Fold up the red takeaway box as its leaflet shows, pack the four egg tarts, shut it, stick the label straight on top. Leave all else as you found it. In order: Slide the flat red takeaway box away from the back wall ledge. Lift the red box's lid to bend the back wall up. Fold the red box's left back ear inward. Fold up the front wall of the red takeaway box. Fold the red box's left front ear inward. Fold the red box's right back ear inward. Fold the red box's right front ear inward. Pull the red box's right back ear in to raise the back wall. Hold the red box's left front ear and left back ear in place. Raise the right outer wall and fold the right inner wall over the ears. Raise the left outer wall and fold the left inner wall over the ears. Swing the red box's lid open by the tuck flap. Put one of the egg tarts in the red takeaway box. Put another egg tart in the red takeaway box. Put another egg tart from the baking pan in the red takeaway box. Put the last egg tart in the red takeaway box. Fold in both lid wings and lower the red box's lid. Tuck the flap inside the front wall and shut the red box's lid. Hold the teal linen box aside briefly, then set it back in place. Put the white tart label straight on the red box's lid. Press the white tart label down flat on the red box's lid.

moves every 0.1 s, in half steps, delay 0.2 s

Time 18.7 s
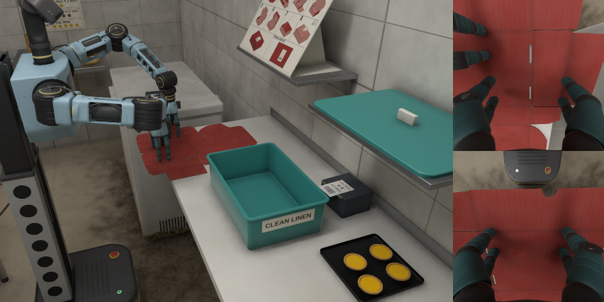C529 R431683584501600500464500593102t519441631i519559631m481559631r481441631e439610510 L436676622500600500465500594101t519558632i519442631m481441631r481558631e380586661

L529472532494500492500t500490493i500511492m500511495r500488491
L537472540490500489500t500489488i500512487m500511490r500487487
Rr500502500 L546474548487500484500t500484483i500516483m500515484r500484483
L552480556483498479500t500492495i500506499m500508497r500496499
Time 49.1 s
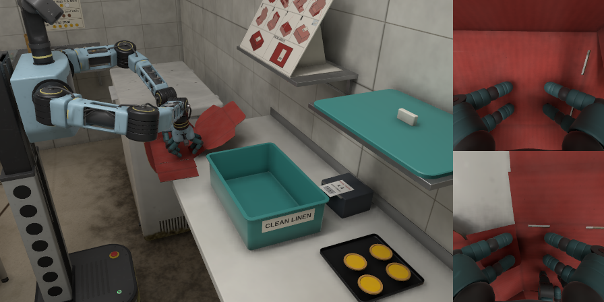C529 R457683580506598517404510472041t519472613i519529613m481529613r481472613e438612498 L438687603500600500470500596041t519528613i519471613m481471613r481529613e388603653

Lt500502500m500498500r500499500
R498498500 Lr500501500
R494492490509500496500 Lt500502500
R489484477518502492500 Lr500501500
R490476450528502497500
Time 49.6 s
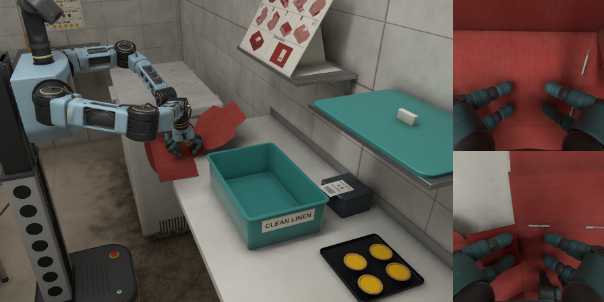C529 R457683580506598517404511472041t519472613i519529613m481529613r481471613e438612497 L438687603500600500470500596041t519529613i519471613m481471613r481528613e388603653

R490466425531502501500
R475448409524500504500
R451436407516500504500
R420444416511498507500e440474394
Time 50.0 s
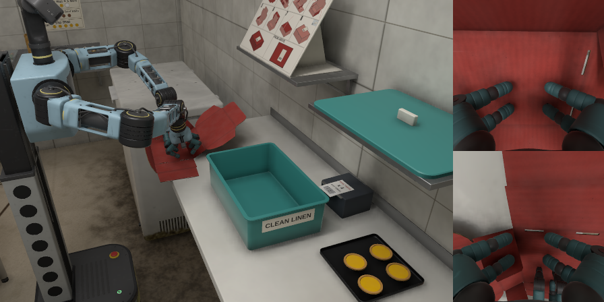C529 R456679572508595530404516475041t519472613i519529613m481529613r481471613e433611480 L438687603500600500470500596041t519529613i519471613m481471613r481529613e388603654

R395464426508498510500e437482406
R376488436511496515500e432488415
R364504441512494517500
R357512444512490526500
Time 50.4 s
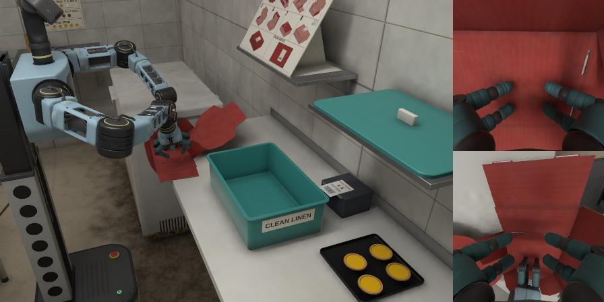C529 R444671559505593537404515476041t519472613i519529613m481529613r481471613e423608463 L438687603500600500470500596041t519529613i519471613m481471613r481529613e388603653

R357518446512486534500
R371530454511486538500 Lt500502501
R394544463510486533500
R424566475508494518500
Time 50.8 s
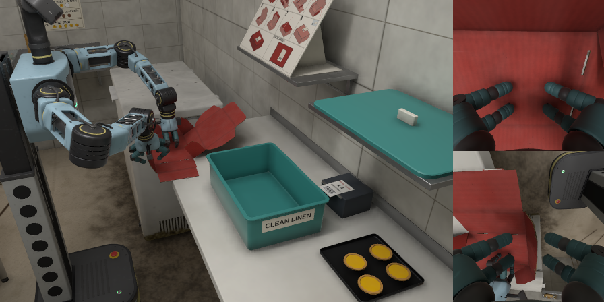C529 R423673550491590543404504472041t519472613i519529613m481529613r481471613e411607452 L438687603500600500470500596041t519529613i519471613m481471613r481529613e388603653

R456578485504500501500 Lm500499500
R509554496497508481500
R556520506488514466500
R583496523477514459500 Lm500499500
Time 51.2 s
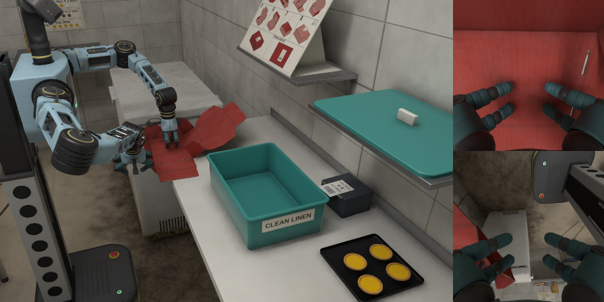C529 R411683545482587546405497469041t519472613i519529613m481529613r481472612e407609450 L438687603500600500470500596042t519529613i519471613m481471613r481529613e388603653

R587486538470514462500e579512563 Lm500500501
R575486554469506476500r500498501 Lm500500501
R560486564470500495500 Lm500501500
R536486569476494513500r500498501 Lt500501500m500500499
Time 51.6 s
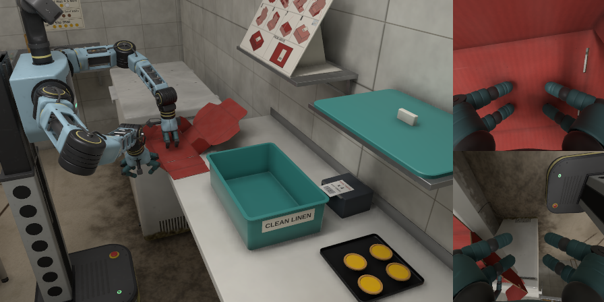C529 R423683548503593537404513475041t519472613i519529613m481529613r481472612e417611457 L438687603500600501470499596042t519529613i519471613m481471613r481529613e388603653

R513486571482492524500
R489490569484494525500
R471496567483494520500
R461502558481496512500 Lt500501500i500498501m500499501
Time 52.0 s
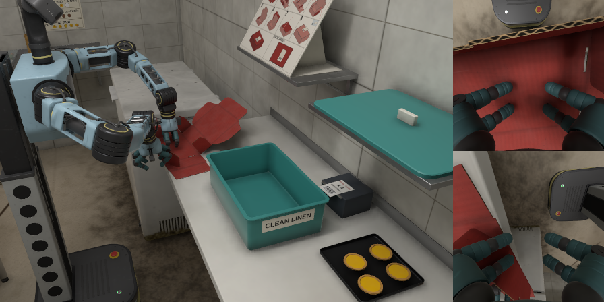C529 R429682558497597525404504472041t519472613i519529613m481529613r481471613e429612472 L438687603500600501470499596041t519529613i519472613m481472612r481529613e388603653

R457506547478496507500
R461508534479498501500
R466508522482498500500 Li500497501
Lt500501500
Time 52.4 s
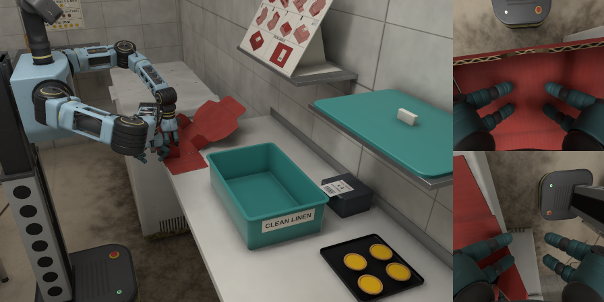C529 R424682566490598515405495470041t519472613i519529613m481529613r481471613e435613485 L438687603500600501470499596041t519529613i519472613m481472613r481529613e388603653

hold
R493502502496498499500 Li500497501
hold
hold
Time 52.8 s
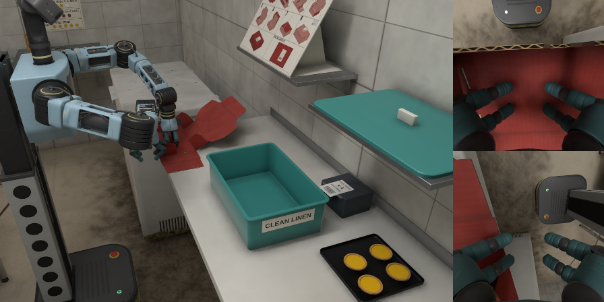C529 R421682568490599509405494471041t519472613i519529613m481529613r481471613e436614489 L438687603500600500470500596041t519529613i519472613m481472613r481529613e388603654

hold
R510498494506498501500
R524496485514498501500
R539494460523500498500
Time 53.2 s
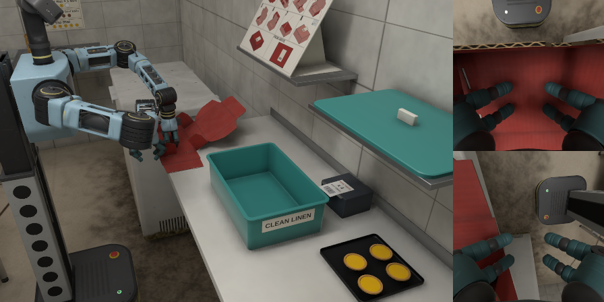C529 R421682568491599509405494471041t519472613i519529613m481529613r481471613e436614489 L438687603500600500470500596041t519529613i519471613m481472613r481529613e388603654

R548486440525504492500
R541456436516516492500r500500499 Lm500499500
R529422450503528497500e471460441
R526408471491542504500e493452480
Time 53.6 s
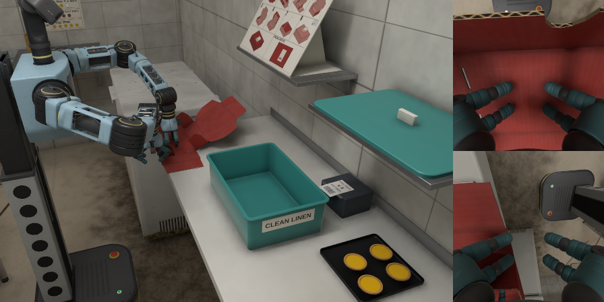C529 R428680561493598521404499472041t519472613i519529613m481529613r481471613e430612475 L438687603500600500470500596041t519529613i519471613m481472613r481529613e388603654

R531414491481552510500e512460511
R545438509476562515500e527472542
R560462525473568516500e537480567
R569480536471572516500e540486580
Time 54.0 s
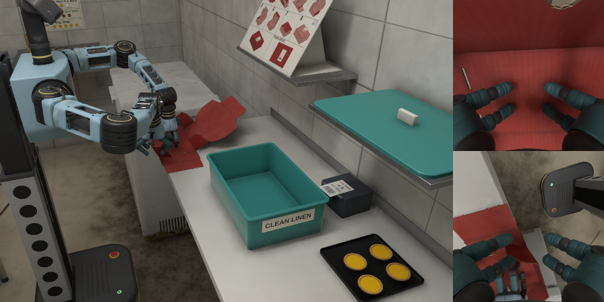C529 R433667558495599516400495497041t519472613i519529613m481529613r481472612e430606473 L438687603500600500470500596041t519529613i519471613m481471613r481529613e388603653

R575488539471574516500
R577490540471576516500
R577490540471576516500
R577490540471576516500
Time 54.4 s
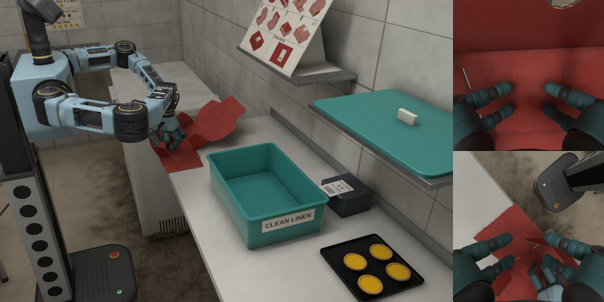C529 R445665563489599504408488538041t519472613i519529613m481529613r481472612e436604486 L438687603500600500470500596041t519529613i519471613m481471613r481529613e388603653

R576490542471576516500
R576492542472576514500 Li500497502m500499501
R577492540472576514500
R579492540472576514500
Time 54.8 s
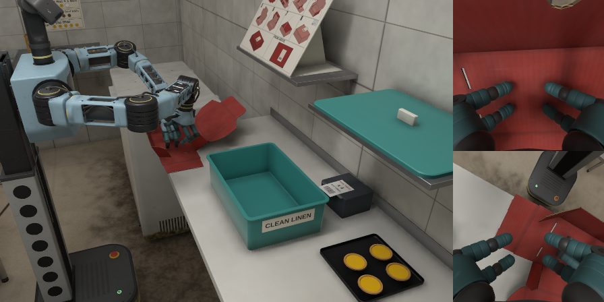C529 R457663569479598494432490573041t519472613i519529613m481529613r481472612e439604502 L438687603500600500470500596041t519529613i519471613m481471613r481529613e388603654

R575492537474572514500
R553494528481552510500
R527498515489530503500
R509500504
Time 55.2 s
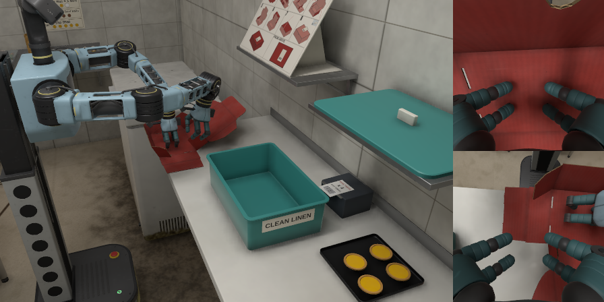C529 R468662575468594490465498594041t519472613i519529613m481529613r481472612e438605520 L438687603500600500470500596041t519529613i519471613m481471613r481529613e388603654

hold
hold
hold
R486484482t500492506i500508506m500508506r500492506 L498492500
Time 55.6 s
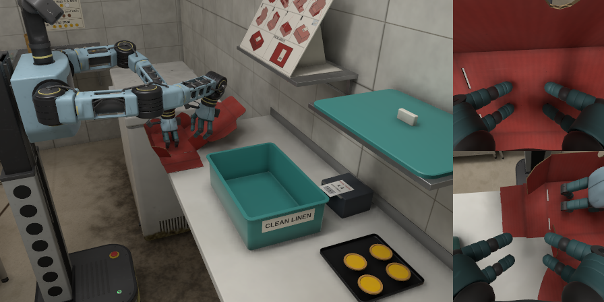C529 R470662576467594490471500596041t519472613i519529613m481529613r481472612e438605523 L438687603500600500470500596041t519529613i519471613m481471613r481529613e388603654

R473472467502494499500e511480439 L498482501
R455472458510480494500r500493505e512480410 L499474512500498500500
R440482460517462488500e507482397 L497472528t500501500i500500499m500500499
R428498466525446482500e502492393 L497480555500494500500t500500499i500502498m500501499
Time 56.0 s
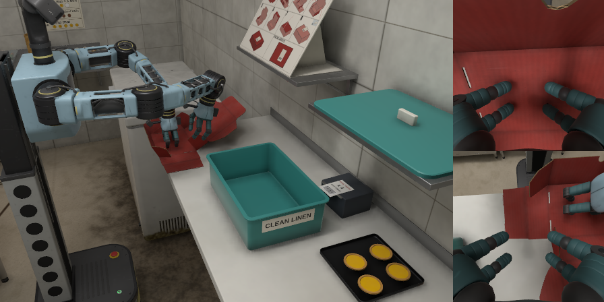C529 R467659572469595490468499595056t519464618i519536618m481536618r481465618e439603515 L438685604500600500470500595043t519529613i519469614m481471614r481529613e387601654

R424508473530436479500 L498488576500492500500t500499500
R423514477532430479500 L498500574500492500500t500500501
R425516479532428479500 L500508560500494500500t500501500
R425516479532428477500 L500518535
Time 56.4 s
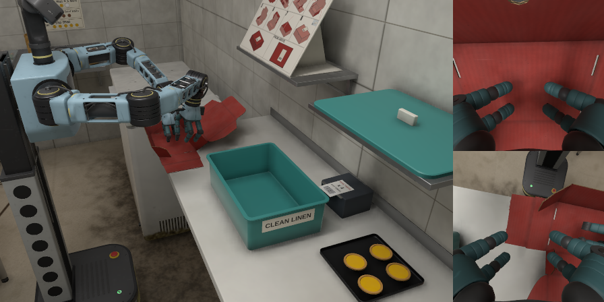C529 R457660568482598497440492580057t519463619i519537619m481537619r481463619e439602498 L438683613500600500467500594041t519528613i519471613m481471613r481529613e383600660

R425518477532428477500 L498524518
R423518477532428477500 L499524506
R425518477532428477500e468510422 L498522501
R425518477532428477500 L498516500
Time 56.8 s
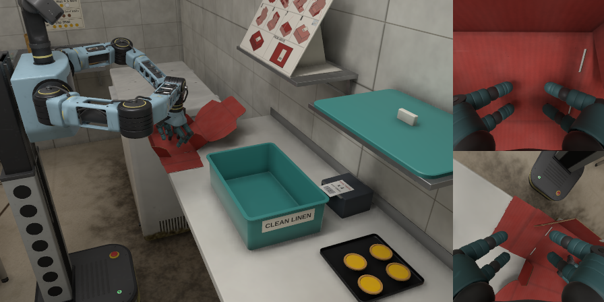C529 R446663565494599509413490549057t519463619i519537619m481537619r481463619e435604484 L438686618500600500466500594041t519528613i519472613m481471613r481529613e382602662

R425518477531428477500
R427518478531428477500 L498510500
R429520478530430479500 Lt500501501i500499501
R433518481530432479500
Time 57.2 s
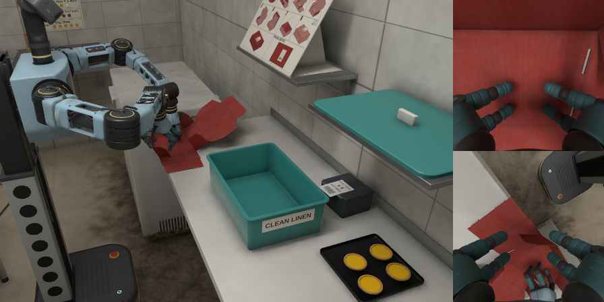C529 R435666561500597525401497511057t519463619i519537619m481537619r481463619e429606472 L438687618500600500466500594040t519528612i519472612m481472612r481528612e382602661

R438518483530438481500 Lm500499501
R454512486522452485500 Lr500501501
R469508492515470491500
R483504496507484496500
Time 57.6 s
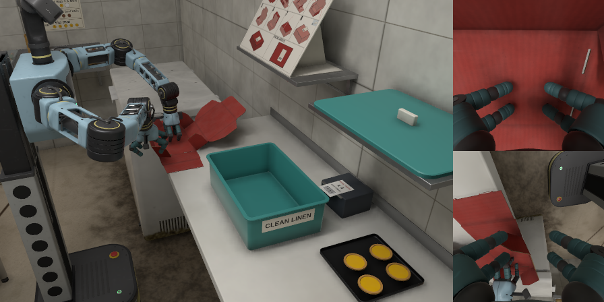C529 R425668558499592540403509477057t519463619i519537619m481537619r481463619e421608461 L438687618500600500466500594040t519528612i519472612m481472612r481528612e382602661

hold
Lt500502501
hold
Li500498501
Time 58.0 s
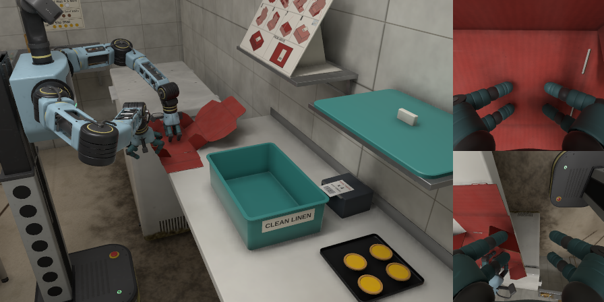C529 R423669558498590543405512470057t519463619i519537619m481537619r481463619e419608459 L438687618500600500466500594040t519528612i519472612m481472612r481528612e382602661

Lt500502502i500498502
hold
Lm500498502r500502502
hold
R501500502 Li500497502
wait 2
Lm500497501
hold
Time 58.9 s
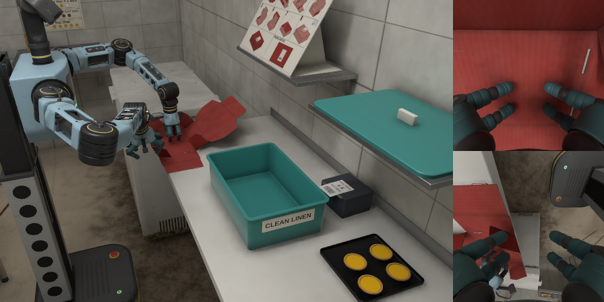C529 R423669558498590543405512471057t519463619i519537619m481537619r481463619e419608459 L438687618500600500466500594040t519528613i519472613m481472613r481529613e382602661

Li500496502
Lt500502502
R498514501 Lr500502501
R494542500 Lt500503501
R491566504
R488580505 Li500495501
R501568515493502494500
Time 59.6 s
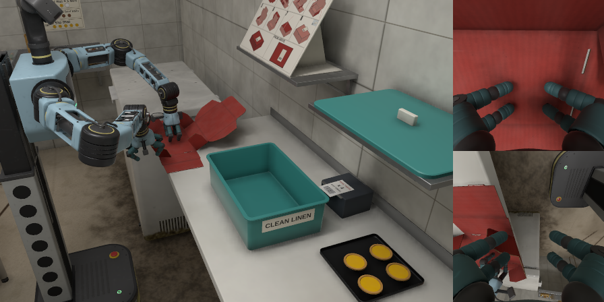C529 R423674558498591542405512471057t519463619i519537619m481537619r481463619e420610460 L438687618500600500466500594041t519529613i519472613m481471613r481529613e382602661

R526540529483504485500e547514559
R544512546475502484500
R549496560471500493500
R539488567473496508500
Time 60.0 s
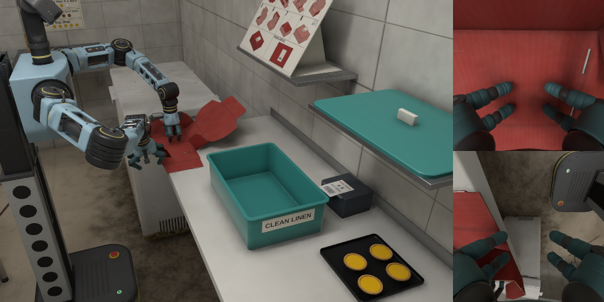C529 R425682561503593537405514471057t519463619i519537619m481537619r481463619e425613467 L438687618500600500466500594041t519529613i519471613m481471613r481529613e382602661

R519486571479494519500
R499488570482492524500
R479492569484492523500
R464498561482494516500
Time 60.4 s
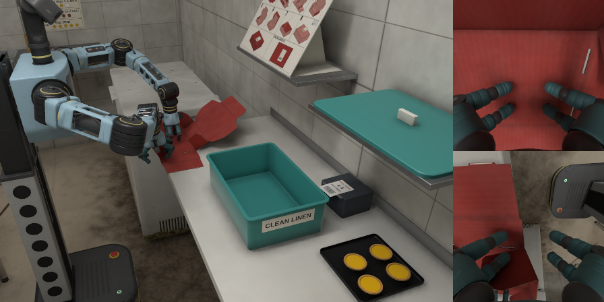C529 R430681572496597524406504467057t519464619i519537619m481537619r481463619e434613484 L438687618500600500466500594041t519529613i519471613m481471613r481529613e382602661

R459502550480496507500
R458504535479498501500 Lr500501501
R466504522482500498500
R474504512486500497500
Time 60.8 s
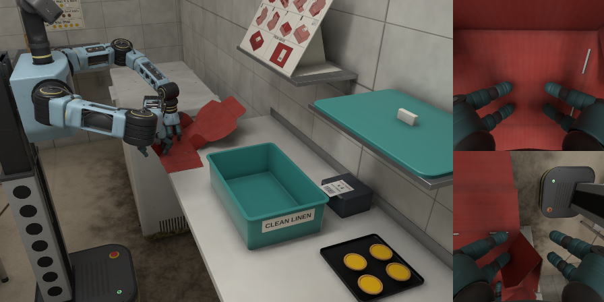C529 R424681580489598513407494465057t519463619i519537619m481537619r481463619e438614498 L438687618500600500466500594041t519529613i519471613m481471613r481529613e382602661

hold
Rr500500501
hold
hold
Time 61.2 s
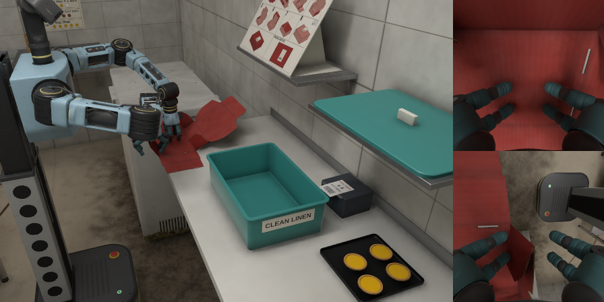C529 R421681581490599507407493465057t519464619i519537619m481537619r481463619e438614503 L438687618500600500466500594041t519529613i519471613m481471613r481529613e382602661

R500500500502500500500t500501499i500498499m500498499r500502499
R512498495508500502500t500508494i500492494m500492494r500508494
R527494484516500502500
R543494461523502498500t500503499i500496499m500496499r500504499
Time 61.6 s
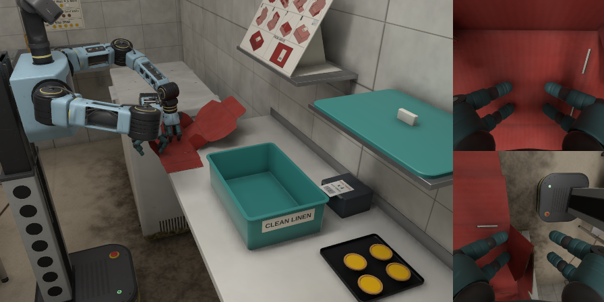C529 R421681581490599509407494465052t519466617i519534617m481534617r481465618e438614502 L438687618500600500466500594041t519529613i519471613m481471613r481529613e382602661

R552488441527506492500t500507498i500488496m500488496r500512496
R544458441516516494500t500501499i500499499m500499499r500502498
R532424452502528499500e487458437
R529408474488542505500
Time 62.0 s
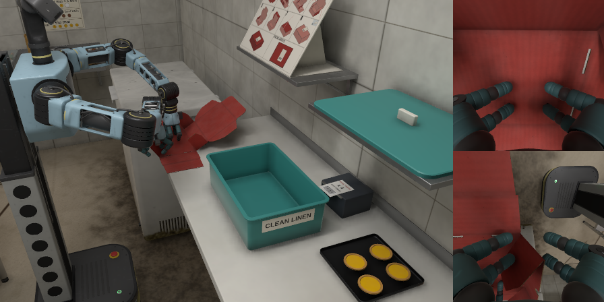C529 R428679574492598521405500467035t519474613i519525613m481525613r481475614e436613487 L438687618500600500466500594041t519529613i519471613m481471613r481529613e382602661

R534414494481552510500m500503500r500498500
R548440514476562513500m500501500
R563464530472568514500 Lt500503502
R572482541472572514500
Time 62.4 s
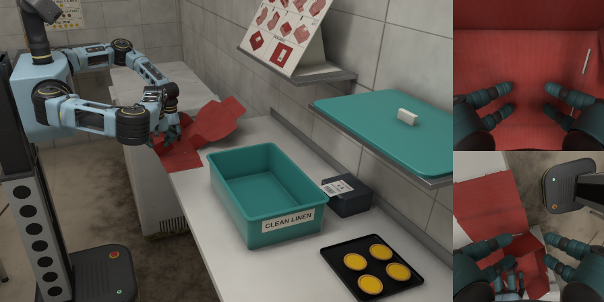C529 R434666571494599516400495492041t519472613i519528613m481529613r481472613e436607487 L438687618500600500466500594041t519529613i519471613m481471613r481529613e382602661

R575490546469574515500
R577492546470576513500
R579492546470576513500
R579494546472576514500e503490612
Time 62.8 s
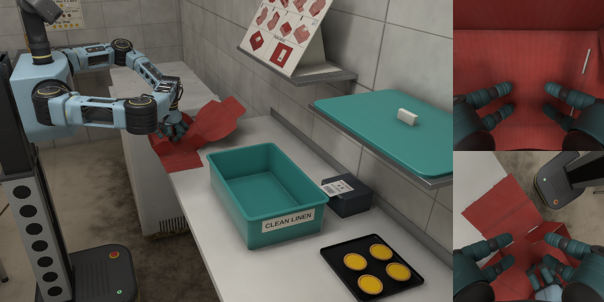C529 R446664577489599503406488533041t519472613i519529613m481529613r481472613e439605501 L438687618500600500466500594041t519529613i519471613m481471613r481529613e382602661

R579494546472576514500
R579494546472576514500
R579494546473576510500
R579494546481578503500 Lm500498500
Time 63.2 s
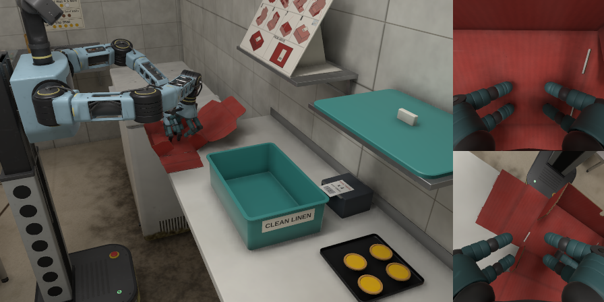C529 R458663584479598493428490569041t519472613i519529613m481529613r481472613e439604518 L438687618500600500466500594041t519529613i519471613m481471613r481529613e382603661

R574496543491576494500
R554496530499556489500
hold
R515500506500514494500
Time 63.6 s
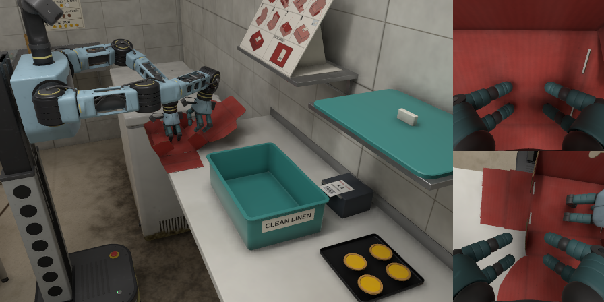C529 R470662591476597495461495592041t519472613i519529613m481529613r481472613e433605536 L438687618500600500466500594041t519529613i519471613m481471613r481529613e382602661

hold
Lr500501500
hold
R498500500
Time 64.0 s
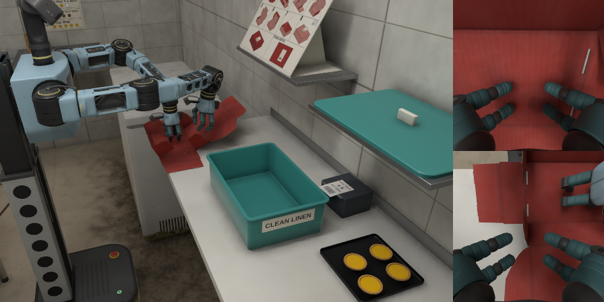C529 R472662592478597496467496594041t519472613i519529613m481529613r481472613e432605538 L438687618500600500466500594041t519529613i519471613m481471613r481529613e382603661

hold
hold
hold
R497500497 Lt500503501
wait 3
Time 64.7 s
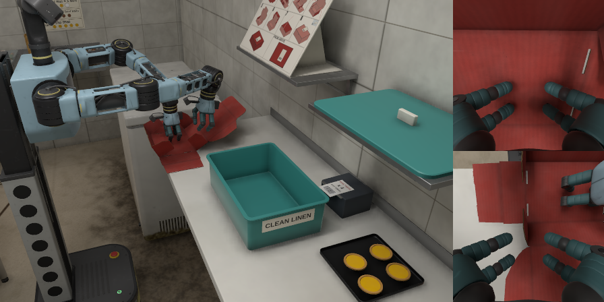C529 R472662592478597496467497594041t519472613i519529613m481529613r481472613e433605537 L438687618500600500466500594041t519529613i519471613m481471613r481529613e382603661

hold
R497508495500500502500t500503497i500497497m500497497r500502497
R495518488499500504500 Lr500501501
R491530487497500505500r500502497
R486538488497500505500t500503499i500497498m500497498r500503498
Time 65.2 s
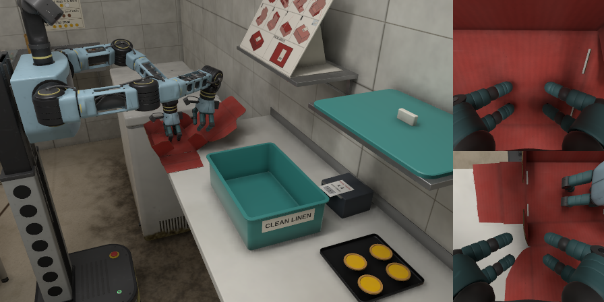C529 R471663592478597496467496594038t519473611i519527612m481527612r481473612e433605537 L438687618500600500466500594041t519529613i519471613m481471613r481529613e382603661

R485542492495500505500t500504499i500497499m500496499r500504499
R485542492495498505500i500497499m500496499r500504499
R485538494497498505500t500506499i500496499m500496499r500504499
R487532495t500505500i500494500m500495500r500505500
